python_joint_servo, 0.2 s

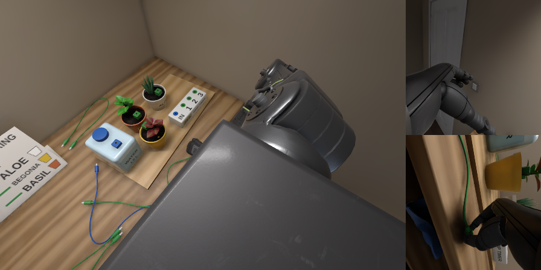R joints 26 60 -100 114 -27 -77 77, 302 -312 12, 15 -57 -81, 97 25 0, 2, tips 12 30 105, 13 52 106, 5 37 55, -8 34 49, -18 33 45. L joints 29 124 5 139 65 -67 140, 430 339 636, 82 -17 -55, -36 -90 -25, 81, tips 13 10 103, 18 -89 104, 3 -89 105, -11 -90 102, -24 -88 86. Torso joints 917. Base. Head -54 60. Camera 91 -53 710, 29 -40 -87, -81 -59 0
right.servo_j([0.452, 1.055, -1.740, 1.994, -0.477, -1.353, 1.342])
right.gripper.move(0.002)
right.move_thumb(0.012, 0.030, 0.105)
right.move_index(0.013, 0.052, 0.106)
right.move_middle(0.005, 0.037, 0.055)
right.move_ring(-0.008, 0.034, 0.049)
right.move_little(-0.018, 0.033, 0.045)
left.servo_j([0.504, 2.167, 0.081, 2.425, 1.132, -1.162, 2.439])
left.gripper.move(0.081)
left.move_thumb(0.013, 0.010, 0.103)
left.move_index(0.018, -0.089, 0.104)
left.move_middle(0.003, -0.089, 0.105)
left.move_ring(-0.011, -0.090, 0.102)
left.move_little(-0.024, -0.088, 0.086)
torso.move(0.917)
base.move(0.000, 0.000, 0.000)
head.move(-0.939, 1.050)

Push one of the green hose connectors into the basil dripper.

right.servo_j([0.463, 1.091, -1.732, 2.061, -0.461, -1.372, 1.312])
right.gripper.move(0.000)
right.move_thumb(0.013, 0.036, 0.103)
right.move_index(0.014, 0.047, 0.104)
right.move_middle(0.005, 0.037, 0.056)
right.move_ring(-0.008, 0.035, 0.050)
right.move_little(-0.018, 0.033, 0.046)
left.servo_j([0.505, 2.166, 0.080, 2.425, 1.133, -1.162, 2.438])
